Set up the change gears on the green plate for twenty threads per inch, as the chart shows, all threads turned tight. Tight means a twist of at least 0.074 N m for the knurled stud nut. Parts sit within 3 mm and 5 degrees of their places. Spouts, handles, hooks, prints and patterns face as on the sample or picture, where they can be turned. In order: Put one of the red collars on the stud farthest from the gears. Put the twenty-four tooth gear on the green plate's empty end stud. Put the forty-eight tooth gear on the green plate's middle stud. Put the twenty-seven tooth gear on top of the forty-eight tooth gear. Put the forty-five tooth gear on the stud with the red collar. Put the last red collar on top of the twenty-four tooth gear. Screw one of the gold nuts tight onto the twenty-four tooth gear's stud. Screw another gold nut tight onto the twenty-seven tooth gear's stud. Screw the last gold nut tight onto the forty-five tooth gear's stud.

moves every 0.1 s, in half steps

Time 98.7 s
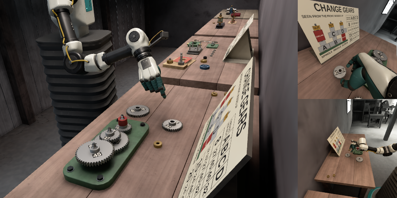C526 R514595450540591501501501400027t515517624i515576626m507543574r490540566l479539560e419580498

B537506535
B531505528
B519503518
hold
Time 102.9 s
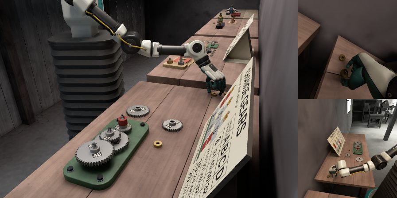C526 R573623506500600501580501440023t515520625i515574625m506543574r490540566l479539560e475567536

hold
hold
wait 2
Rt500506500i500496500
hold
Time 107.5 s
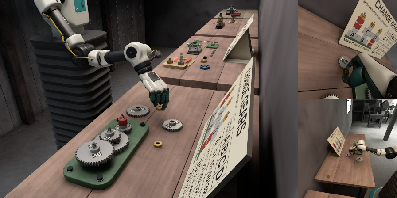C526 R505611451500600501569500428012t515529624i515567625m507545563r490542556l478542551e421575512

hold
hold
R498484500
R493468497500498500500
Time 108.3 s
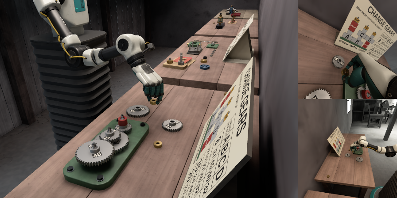C526 R500602447500600500573500432012t515529624i515567625m507545563r490543556l478542551e416575505

R408476426500472500500
R408484424500472500500
R415492431500474500500
R428496442500478500500
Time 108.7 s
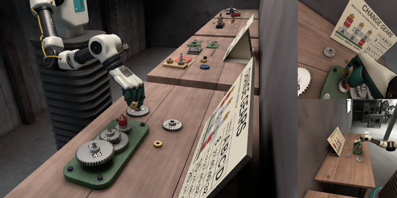C526 R481598430500600500585500448012t515529624i515567625m507545563r490543556l478542551e397572488

R448502460502484500500
R466508477
R484506491500496500500
hold
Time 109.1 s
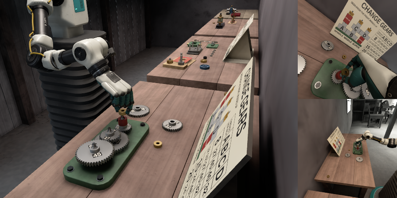C526 R473600424500600501589500454012t515529624i515567625m507545563r490543556l478542551e389569481

hold
hold
hold
R499502504
R497508505
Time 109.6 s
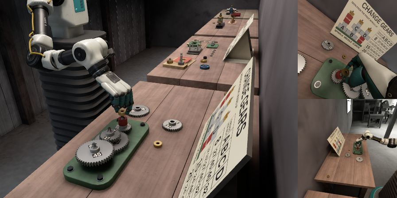C526 R473600424500600501589500455012t515529624i515567625m507545563r490543556l478542551e389569481

R495512505
R497508505
R499510504
R501512504500506500500
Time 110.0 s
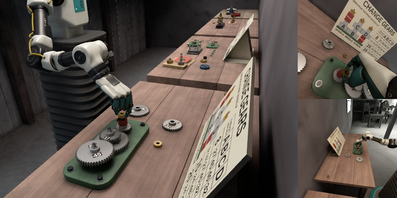C526 R473603425500600501589500455012t515529624i515567625m507545563r490543556l478542551e388569482

R500508502500536500500
R500502502500568500500
R500502502500588500500
R500500502500588502500
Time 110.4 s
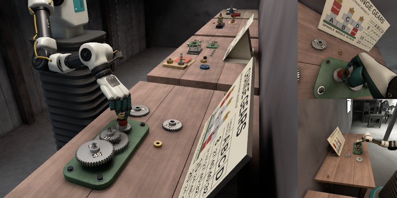C526 R473604425501600501567500426012t514529624i515566625m507545563r490543556l478542551e392574488

R500500502500560502500
R500500502498528502500
R498500502
R498500502500502500500t503513497
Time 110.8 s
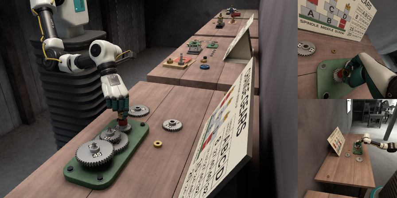C526 R473604425500600500545500411012t514528625i515566625m507545563r490543556l478542551e398575492

hold
hold
Rt501507499i501494499
R498498502t499500500i500500501
R497498505t499498500i500502500
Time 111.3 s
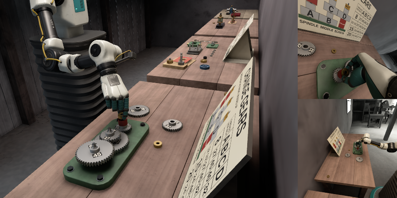C526 R473604425500600501545501411013t515528625i515567626m507545563r490543556l478542551e398575492

R491498506500498500500t499496500i500504500
R481500508500488500500t500491499i500507499m500499503r500499502l500499501
R473498508500476500500t501493499i500507499m500499507r500498504l501498505
R465496508500468500500t501496500i500506500m500498507r500499503l500499503
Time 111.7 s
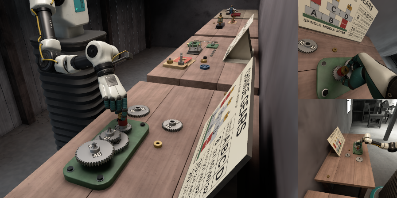C526 R471604425500600501549501413022t514522624i515573625m507545564r490542557l478542552e393576491

R465494508500468500500i500503500m500499507r500499506l501498505
R469496515500468500500m499500505l500499504
R478496523500468500500i500499500r500499505
R490496529500466500500i500497500r500500502
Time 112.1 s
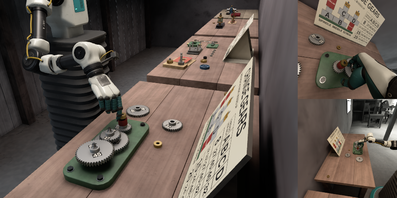C526 R464604427500600500569501427027t515520625i514580625m506544573r490541564l478539558e380574486

R505496532500468498500i501495500m500500501r500500502l501500501
R519496529502466498500i502495500r500500501l501500501
R533496528502466498500i502497500
R537496510500466500500
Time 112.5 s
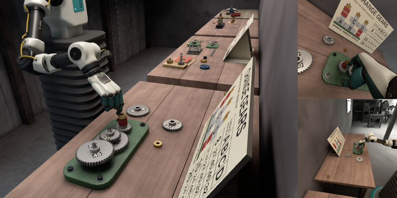C526 R465604432500600500583500444022t515520625i516570625m506543574r490541566l479539559e377573485

R534500495500466500500i500505501
R523500476502466500500i500504501
R511498467500468500500
R500496461500468500500i499500500
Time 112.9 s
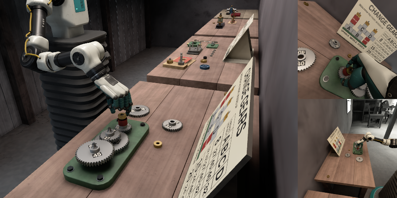C526 R470604429500600501593500464024t515520625i516575626m506544574r490540566l479539559e383570481

R489496459500470500500
R478496464500480500500i499497500
R468496476i499495499
R464498496i500495499
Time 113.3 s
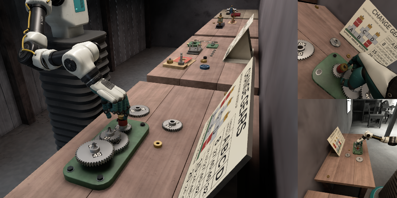C526 R467604422500600501597500478025t515520625i515577626m506544574r490540566l479539559e382564476

R466496512i500494499
R476496530
R489496541
R506496546i501497500
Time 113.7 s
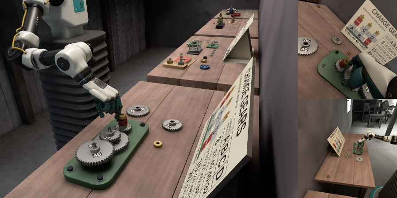C526 R462604424500600500597501477023t515520625i514572625m506543574r490540566l479539559e374563475

R522496542
R534498533i501503501
R540500522i500505501
R536498498
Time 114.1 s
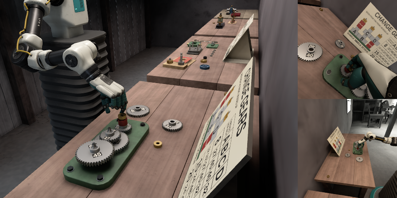C526 R467604432500600501597500477022t515520625i516571625m506543574r490540566l479539559e377567479

R525498476
R510496463
R499496466i500501500
R493496477i499500500
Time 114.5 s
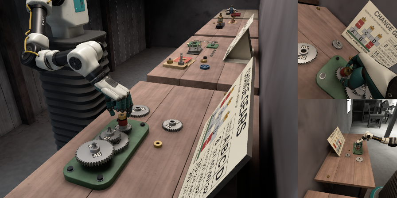C526 R471604426500600501597501478024t515520625i516575626m506544574r490540566l479539559e385566479

hold
hold
Ri500496499
hold
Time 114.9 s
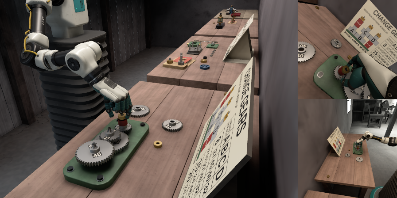C526 R470605424500600501597500477025t515520625i515576626m506544574r490540566l479539559e385566478

Ri500495499
hold
Ri500494500
hold
R493496497
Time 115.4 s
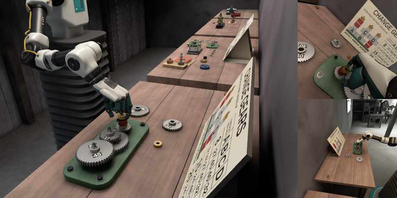C526 R470605424500600501597500477025t515520625i515576626m506544574r490540566l479539559e385566478

R483496487i501493499
R472496484
R465496489i501492499
R468496505i501492499
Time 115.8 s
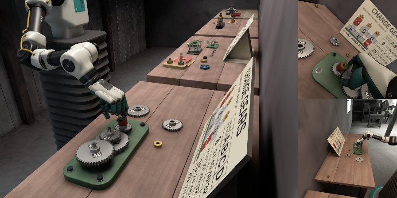C526 R466605421500600501597501477024t515520625i515574625m506543574r490540566l479539559e381564476

R474496520
R482496531
R494496538
R507496539i500501500
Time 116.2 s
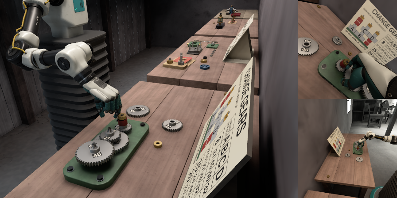C526 R462604426500600501597500477020t515520625i515567625m506543574r490540566l479539559e374564476

R516498535i500503500
R524498525i500505501
R529498512i500506501
R529496500i499506501
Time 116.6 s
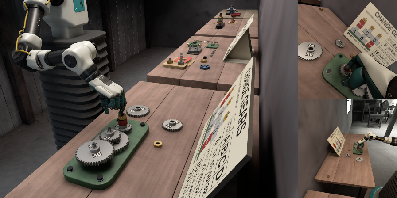C526 R466604431500600501597500477022t515520625i516570625m506544574r490540566l479539559e377567478

R524498487i499506500
R517498474
R507498466i498504500
R492496463
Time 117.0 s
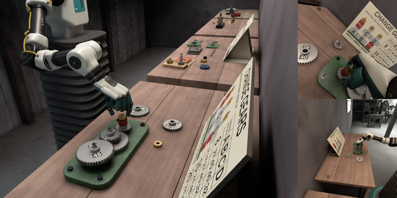C526 R470605427500600501597500478025t515520625i515577625m506544574r490540566l479539559e384567479

R481496467
R473496477i500497500
R468498493i500496500
R469496507i500496500
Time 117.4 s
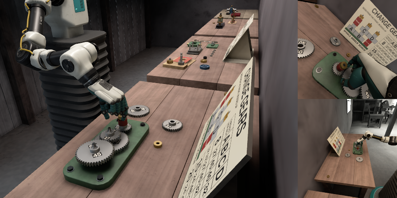C526 R467605422500600501597501477026t515520625i514577625m506544574r490540566l479539559e381564476

R476496522i500495500
R479496527i501495500
R477496526i502495500
R487498536
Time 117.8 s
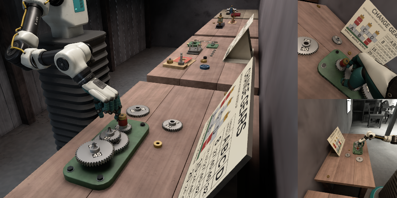C526 R461605425500600501597500477023t515520625i515573625m506543574r490540566l479539559e372563475

R502496547
R525496550i500501500
R543498538
R554498511
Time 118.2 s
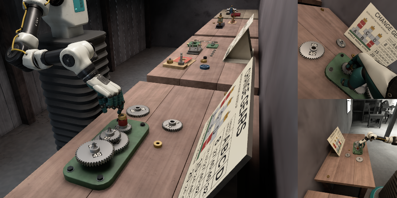C526 R463604432500600501597500477023t515520625i516572626m506543574r490540566l479539559e373567478

R554498484500500500500
R541496464
R523498456
R508498461
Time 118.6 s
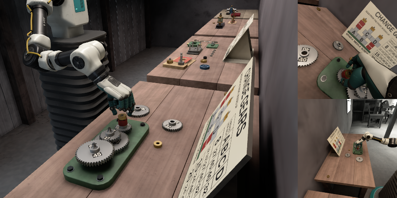C526 R473605427500600501597500477023t515520625i515573626m506544574r490540566l479539559e387568480

R500498480
hold
hold
hold
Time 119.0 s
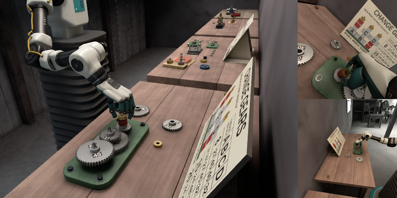C526 R473605425500600501597500477023t515520625i515573626m506544574r490540566l479539559e389567479

hold
R500496502
hold
hold
R498496502t500506500i499495500
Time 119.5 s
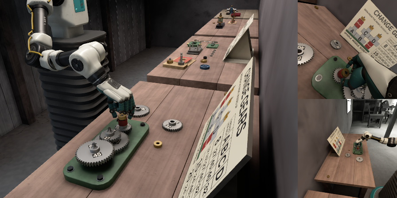C526 R473605424500600501597500477023t515520625i515573626m506544574r490540566l479539559e389567479

R498496500500502500500
R498496500500520500500t500506500i500495500
R500496502500538500500t500506500i500494500
R501496504500548500500t500503500i500494500
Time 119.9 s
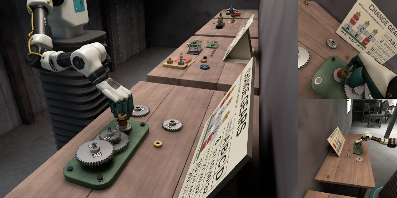C526 R473605424500600501593500462014t514525625i515567626m506543574r490540566l479539559e388568481

R501496504498552500500t501500500i500494500
R499496504498564500500t501504499i500497499
R501498504500576500500t502512497i502490497m500500499r500500499l500500499
R499498504500584500500t503521494i503483494m500500497r500500497l500500497
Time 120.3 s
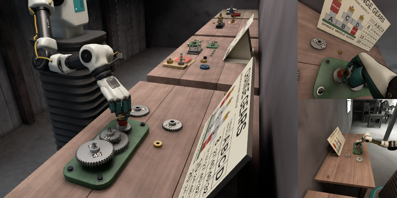C526 R473605424500600501572500431013t514526625i515565626m506544574r490540566l479539559e391573487

R501496504500582500500t504525492i504478492
R501496504498582502500m500500497r500500497
R503496503500584502500m500500497r500500497l501501498
R503494503500584502500t505523493m500500497l501501498
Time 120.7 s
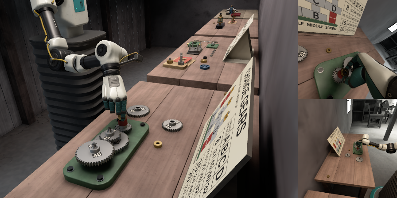C526 R472605424500600501518501402011t512528624i516564625m506544570r490540561l479540556e403575495

R503494503500582500500m500500497r500500497l501501498
R503494503498572500500t506523493m500500497r500500497l500500498
R503494503498560502500
R505494503500554502500t507523493m500500497r499501497l500500498
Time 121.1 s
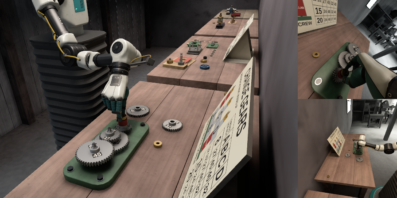C526 R472605424500600501473501404011t512528624i516564625m506544566r491540558l479540553e416571499

R504494501500552500500
R504494501500546500500t508523493m500500497l500501498
R502494502500540500500
R502494502500534500500m500501498r500502499l500501499
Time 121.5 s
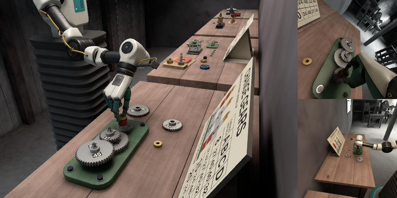C526 R472605425500600501445500416011t511528624i516564625m506544563r490541557l478541551e424565498

R502494502500534500500
R502494502500534500500
R502494502500532500500t510523492
R502494502500522500500
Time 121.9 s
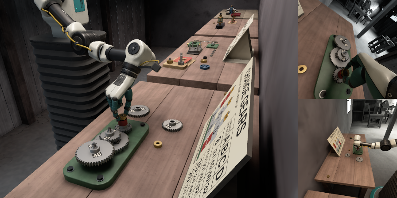C526 R472605424500600500429500430011t511528624i517564625m506545563r490543556l478542551e430558497

hold
hold
hold
R502494502500512498500t512523493i502479492
R500494502500520498500
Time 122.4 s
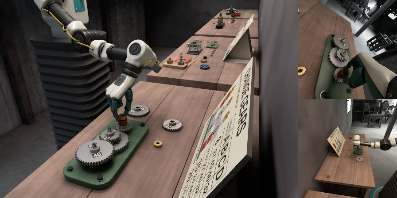C526 R472605425499600500426500433011t511528624i517564625m506545563r490543556l478542551e432555497

R500494502502518498500
hold
hold
R500494502500502500500
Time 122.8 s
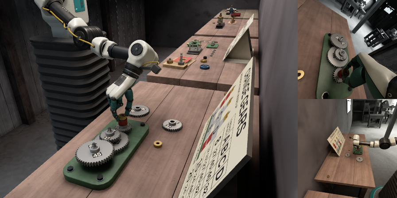C526 R472605425500600501421501439012t514528624i516565625m506545562r490543556l478542551e434552496

hold
hold
hold
R502494500500512500500
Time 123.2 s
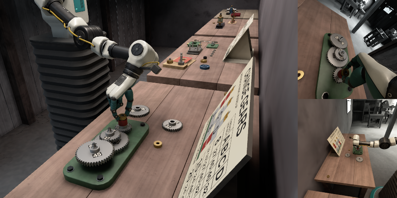C526 R472605425500600501420500439012t514528624i516565625m506545562r490543556l478542551e434552496

R502494500500520500500
R502494500500518498500
R500494502500510498500
hold
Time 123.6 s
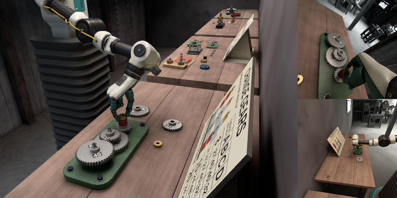C526 R473605424500600500415500447011t514528624i516565625m506545562r490543556l478542551e438545495

hold
hold
R500494502500508500500
R498494502500512500500
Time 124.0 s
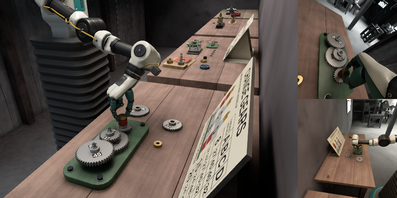C526 R473605424500600500414500449011t513528624i516565625m506545562r490543556l478542551e439542494

hold
hold
hold
R497496503500500500500
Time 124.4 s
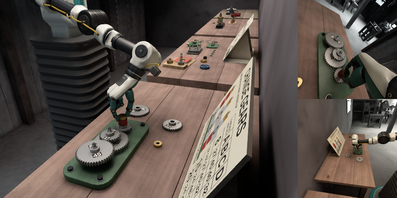C526 R473605424499600500412500452011t513528624i516565625m506545562r490543556l478542551e441537494

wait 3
Rt509517495i502484495
Rt503506499i500494499
Rt500499500i500501500
Rt500497500i500503500
R497496505t501495500i500505500
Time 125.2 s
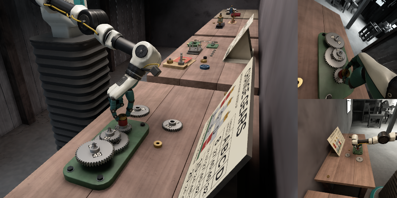C526 R473605424499600500412499452014t512527624i516566626m506545562r490543556l478542551e442536494

Rt503492500i500508500m500499505r500498504l500498504
Rt502494500m500499506r500499504l500499503
Rt502497500i500503500m500501507r500498507l501498506
Rm500500506
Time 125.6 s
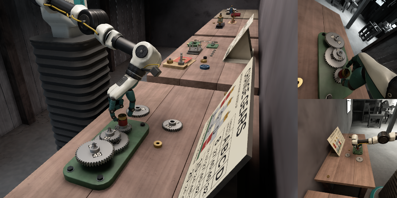C526 R473605424499600500412500452025t514519624i516574626m506544568r490541560l478540555e442536494

Rm500500505r500500504l500500503
Rm500499504r500500502l500500502
Ri499500500r500500502l500500502
hold
hold
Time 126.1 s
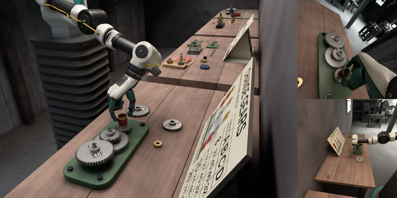C526 R473605424499600500412500452024t515520624i515574626m506543574r490541565l478539559e442536494

Rr500500501
hold
R497494503500496498500e488534503
R497492505500490498500e477562505
R495492505500482498500e465582510
